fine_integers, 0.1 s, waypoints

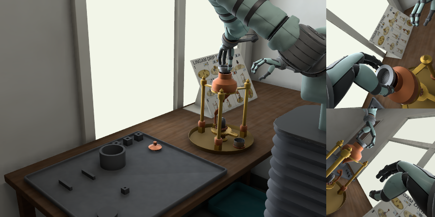R 440 -250 242, 34 61 -71, 47 55 69, 33, tips 13 17 104, 20 61 105, 5 62 105. L 446 -4 325, 0 0 -100, -87 50 0, 50, tips 13 -7 104, 21 -70 105, 5 -71 105. Base. Camera -377 1195 698, 65 -67 -36, -72 -70 0
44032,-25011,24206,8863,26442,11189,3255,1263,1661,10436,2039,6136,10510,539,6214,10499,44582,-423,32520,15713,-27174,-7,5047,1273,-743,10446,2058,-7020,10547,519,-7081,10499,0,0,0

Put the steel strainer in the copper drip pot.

44026,-24973,24193,8883,26482,11148,3294,1279,1666,10437,2086,6168,10506,537,6192,10587,44532,-398,31852,15778,-27150,-58,3581,1352,-1758,10451,1936,-6557,10529,512,-6508,10412,-3,-81,0
